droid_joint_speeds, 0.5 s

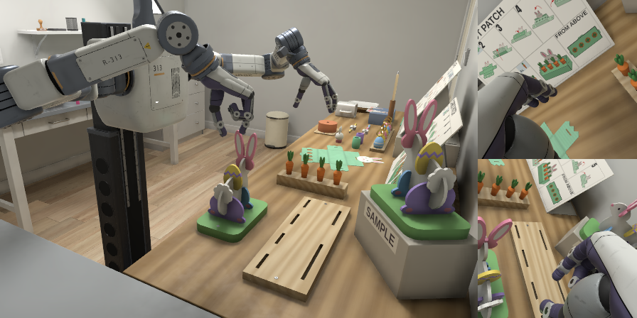R joints 90 69 -68 109 103 -71 -5, 509 -255 266, 2 5 -100, 68 73 5, 14, tips 15 26 124, 15 68 125, 7 43 74, -10 40 66, -21 39 60. L joints 82 57 -63 118 64 -90 56, 536 230 229, 0 0 -100, -100 0 0, 96, tips 15 12 123, 21 -106 124, 4 -106 125, -13 -107 122, -28 -104 102. Torso joints 632. Camera 855 -882 471, -44 83 -36, 88 47 3

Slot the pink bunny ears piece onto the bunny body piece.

done
